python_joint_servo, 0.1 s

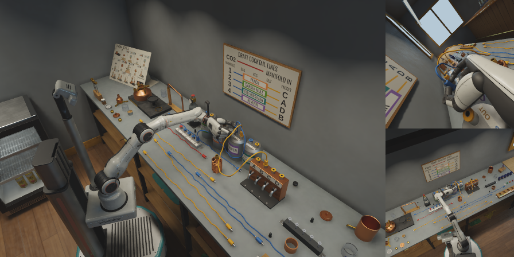R joints -26 48 56 -113 94 157, 894 107 1007, 94 -28 -18, -28 -96 3, 7, tips 26 48 154, 25 87 158, 9 64 89, -14 62 79, -31 59 72. Torso joints 298. Base. Camera 394 -1118 2029, 14 78 -61, 97 -22 -6
arm.servo_j([-0.457, 0.832, 0.984, -1.977, 1.640, 2.743])
arm.gripper.move(0.007)
arm.move_thumb(0.026, 0.048, 0.154)
arm.move_index(0.025, 0.087, 0.158)
arm.move_middle(0.009, 0.064, 0.089)
arm.move_ring(-0.014, 0.062, 0.079)
arm.move_little(-0.031, 0.059, 0.072)
torso.move(0.298)
base.move(0.000, 0.000, 0.000)

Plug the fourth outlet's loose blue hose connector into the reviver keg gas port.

arm.servo_j([-0.452, 0.847, 0.880, -1.872, 1.654, 2.550])
arm.gripper.move(0.010)
arm.move_thumb(0.025, 0.045, 0.154)
arm.move_index(0.025, 0.089, 0.156)
arm.move_middle(0.009, 0.063, 0.096)
arm.move_ring(-0.014, 0.059, 0.083)
arm.move_little(-0.031, 0.057, 0.076)
